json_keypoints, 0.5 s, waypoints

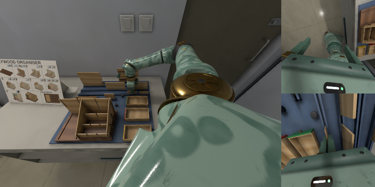R 406 -483 45, 0 0 -100, 49 -87 0, 3. L 402 219 361, 0 0 -100, 0 -100 0, 110. Base. Head -62 46. Camera 109 -71 543, 33 -61 -72, -88 -48 0
{"right": {"points": [405.0, -483.0, 164.7, 400.0, -472.8, 44.7, 411.2, -492.9, 44.7]}, "left": {"points": [402.8, 218.6, 480.8, 402.4, 153.7, 360.8, 402.4, 283.7, 360.8]}, "base": [0.0, 0.0, 0.000], "head": [-1.075, 0.800]}

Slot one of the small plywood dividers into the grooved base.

{"right": {"points": [416.5, -397.4, 292.4, 410.6, -390.0, 172.3, 426.9, -402.1, 172.5]}, "left": {"points": [402.6, 218.9, 480.9, 402.3, 153.9, 360.9, 402.3, 283.9, 360.9]}, "base": [-0.1, -0.1, 0.000]}
